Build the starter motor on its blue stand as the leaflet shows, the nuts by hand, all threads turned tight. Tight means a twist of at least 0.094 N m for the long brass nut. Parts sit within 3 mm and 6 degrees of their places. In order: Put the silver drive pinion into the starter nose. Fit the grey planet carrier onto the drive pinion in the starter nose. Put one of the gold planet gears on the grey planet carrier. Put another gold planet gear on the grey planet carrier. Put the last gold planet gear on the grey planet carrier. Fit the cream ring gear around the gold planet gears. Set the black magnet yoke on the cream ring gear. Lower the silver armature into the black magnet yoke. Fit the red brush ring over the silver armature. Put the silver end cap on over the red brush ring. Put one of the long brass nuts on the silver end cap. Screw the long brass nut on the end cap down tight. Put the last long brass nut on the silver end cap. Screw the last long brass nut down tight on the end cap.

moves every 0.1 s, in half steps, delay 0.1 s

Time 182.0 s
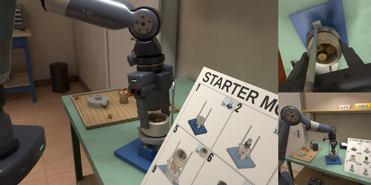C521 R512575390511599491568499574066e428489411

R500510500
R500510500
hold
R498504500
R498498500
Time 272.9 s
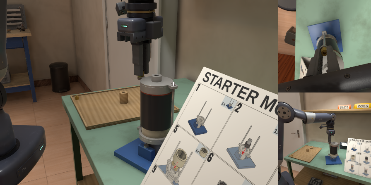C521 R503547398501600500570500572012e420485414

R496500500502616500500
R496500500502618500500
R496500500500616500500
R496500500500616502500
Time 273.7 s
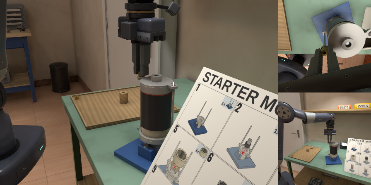C521 R503547398501600500559500419012e420485414

R498500500500568500500
hold
hold
R498500500500500500500
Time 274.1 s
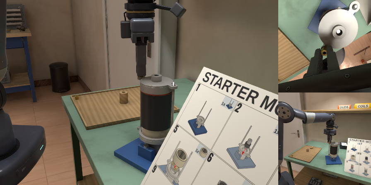C521 R503547398501600500510500400012e420485414

hold
R498500500500500500510
R498500500500500500509
hold
hold
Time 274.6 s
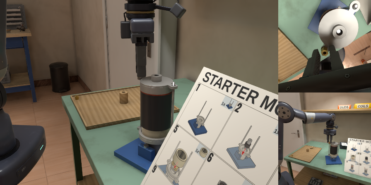C521 R503547399501600500510500400022e420485414

R498498498500492500500
R498498498500452500500
R498498500500408500500
R500498500500388500500
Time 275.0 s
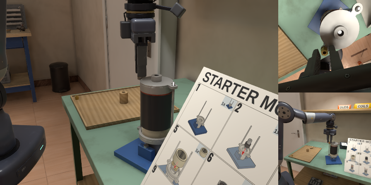C521 R503547398501600500524500403021e420485414

R500498500500386500500
R498500498500384500500
R498500498500384500500
R498500500500384500500
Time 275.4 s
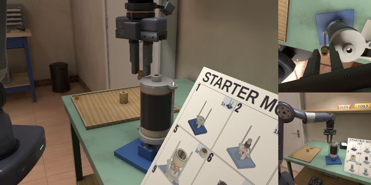C521 R503547398500600500589499455021e420485414

R498500500500384500500
R498498500500382500500
R498498498500384500500
R498498498500384500500
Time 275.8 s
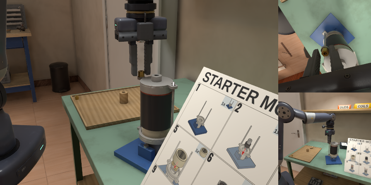C521 R503547398500600500592500539021e420485414

R498500500500384500500
R500500500500384500500
R500500500500384500500
R498498498500384500500
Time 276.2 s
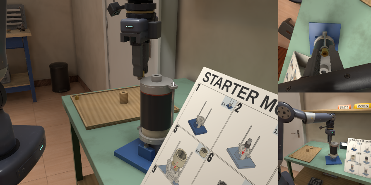C521 R503547398500600500529500596021e420485414

R498498498500384500500
R498498500500384500500
R498500500500384500500
R498500500500384500500
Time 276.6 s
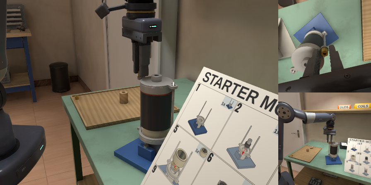C521 R503547398500600500445500584021e420485414

R498500498500382500500
R500498498500384498500
R500498500500384498500
R498498500500382500500
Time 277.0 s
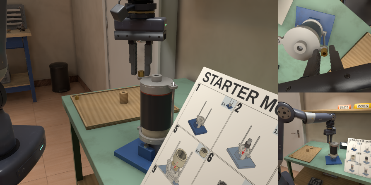C521 R503547398500600500401500512021e420485413

R498500500500392500500
R498500498500434500500
R498500498500476500479
hold
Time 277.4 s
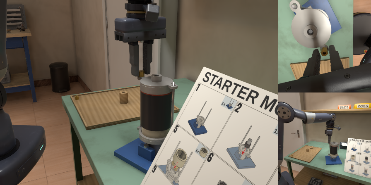C521 R503547398500600500419500442021e420485413

hold
hold
R498498498500508500500
R498498498500550500500
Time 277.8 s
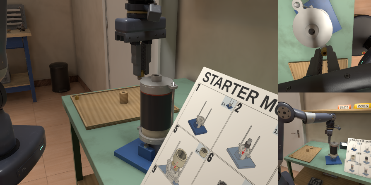C521 R503547398500600500419500442012e420485413

R498498498500594500500
R498498498500614500500
R496498498500616500500
R496498498500616500500
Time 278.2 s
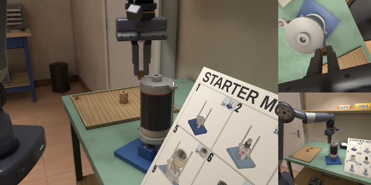C521 R503547398501600500400501507012e420485414

R496498498500618500500
R496498498500618500500
R496498498500618502500
R496498498500618502500
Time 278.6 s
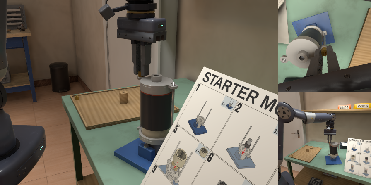C521 R503547398501600500433501574012e420485414

R496498498500618500500
R496498500500616500500
R496498500500616500500
R496498500502618500500
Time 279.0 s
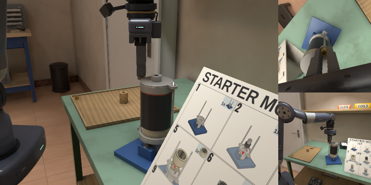C521 R503547398501600500515500599012e420485414

R496498500502618500500
R496498500500618500500
R496500500500618500500
R496500500502616500500
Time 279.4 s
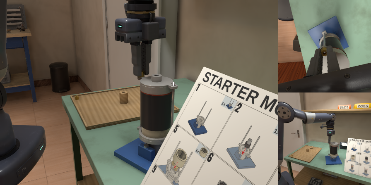C521 R503547398501600500591500541012e420485414

R496500500502616500500
R496500500500618500500
R496500500500612502500
R496500500500570502500
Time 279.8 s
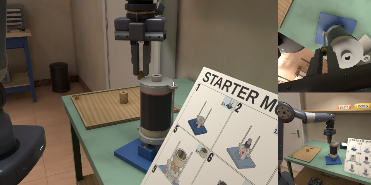C521 R503547398501600500594499466012e420485414

hold
hold
hold
R498498500500516500500
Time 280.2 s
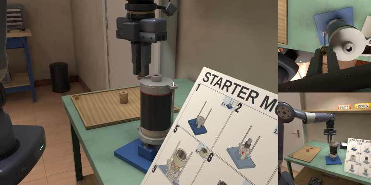C521 R503547398500600500579499439012e420485414

R498498500500532500500
R498498500500536500500
R498498500500536500500
R498498500500538500500
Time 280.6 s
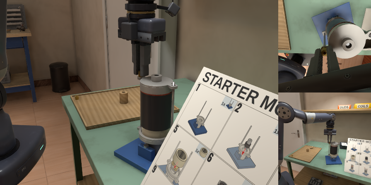C521 R503547398500600500567499425012e420485414

R498498500502538500500
R498498500502538500500
R498498500500538500500
R498498500500538500500
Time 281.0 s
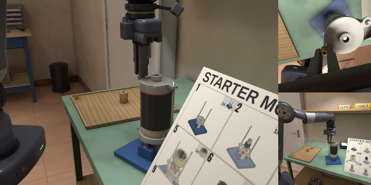C521 R503547398500600500542500409012e420485413

R498498500500538500500
R498498500500538500500
R498498500500534500500
R498498500500522500500
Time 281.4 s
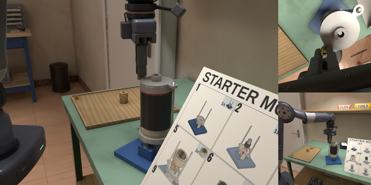C521 R503547398501600500511500401012e420485414

hold
hold
R498498500500500500510
R498498500500500500509
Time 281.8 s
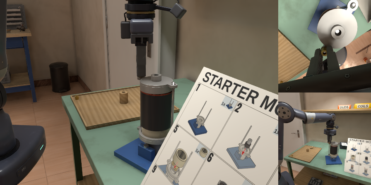C521 R503547398501600500505500400012e420485414

hold
R498500498
hold
R498494498
R498486500
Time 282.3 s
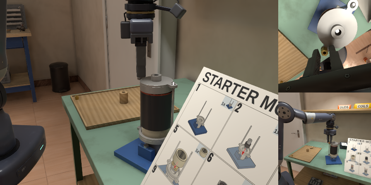C521 R503547398500600500505500400021e420485414

R498480500
R498478500
R498480498
R498486498
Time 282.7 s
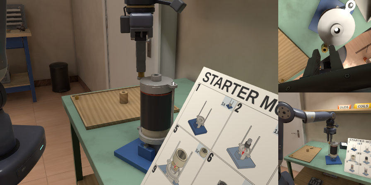C521 R503543398501600500505500400021e420485414

R500492500
R500496500
hold
hold
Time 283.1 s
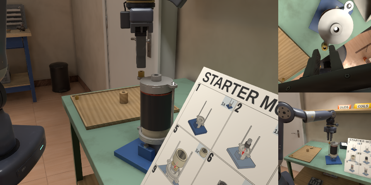C521 R503542398501600500505500400021e420485414

R503498506500488498500
R509494513500472498500
R520488526498450496500
R529486536495430494500
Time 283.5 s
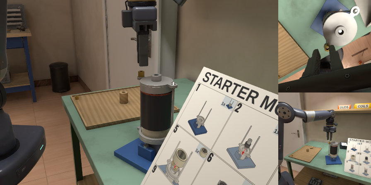C521 R504541401502600500519499402021e420485414

R532484545493414493500
R532484549493404491500
R518492549491402491500
R500502544489404491500
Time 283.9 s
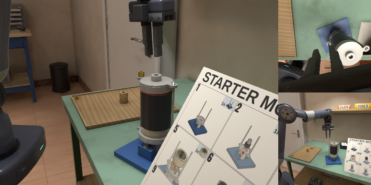C521 R512538412509600497581491441021e422486418

R480512542487404493500
R465522539487406493500
R457528538485406493500
R453528538483406493500
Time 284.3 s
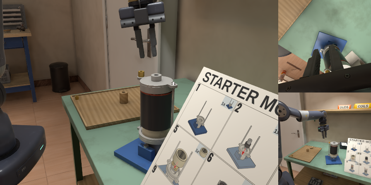C521 R505542421517598496598483510021e412482420

R453530538483406493500
R453530538481406494500
R455528536479406494500
R455528538477404492500
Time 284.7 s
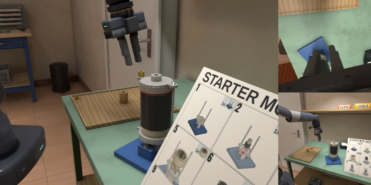C521 R496549429525597496566486574021e399480421

R455530538477408492500
R453530538475406492500
R455528538473406492500
R455528538473406492500
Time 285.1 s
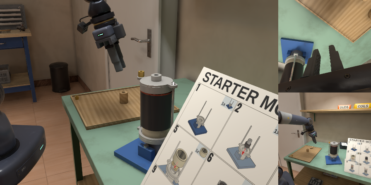C521 R486556438533594498502501600021e388479420

R453530538471404492500
R455528538471406490500
R455530540469406489500
R455530540467406487500
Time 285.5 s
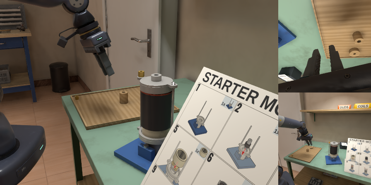C521 R476563446540592503437525574021e379479416

R455528538467406487500
R455528540467406485500
R455530540464406483500
R453530540464406483500
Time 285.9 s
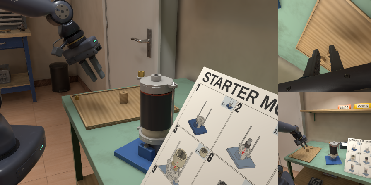C521 R467568454545589509412544517021e375480413

R455528540464406481500
R455530540462406479500
R453530540462408477500
R453530542462406475500
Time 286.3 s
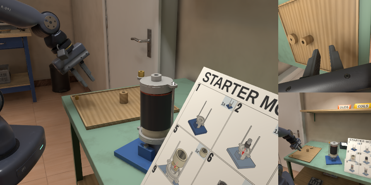C521 R457575463550585517434550444021e373481408

R455528540462408473500
R453530540461408471500
R453530542463408469500
R453528542463410467500
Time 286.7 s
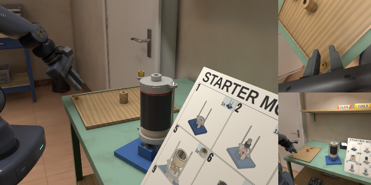C521 R446582474551580530508531405021e376481405

R457526538467420469500
R463524533471430470500
R472518525480448478500
R483510514489468487500
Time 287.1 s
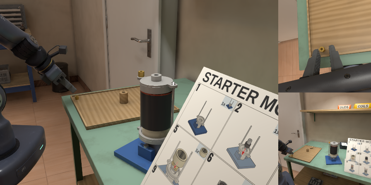C521 R438587480550577539556505418021e380480407

R493504507495484494500
hold
R500500498500500500500
hold
